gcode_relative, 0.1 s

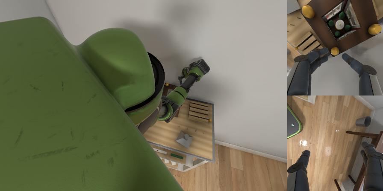R 340 -316 111, 40 -15 -90, 85 -31 43, 126, tips 0 -75 146, 12 74 147, -12 74 147. L 575 537 241, 1 -3 -100, -18 98 -3, 34, tips 0 26 145, 12 -25 146, -12 -25 147. Base. Head 68 55. Camera 61 68 998, 22 54 -82, 93 -38 0

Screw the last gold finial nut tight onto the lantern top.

T2 G91 G1 X0.0 Y0.1 Z2.1 A0.0 B0.0 C0.0 S36.6
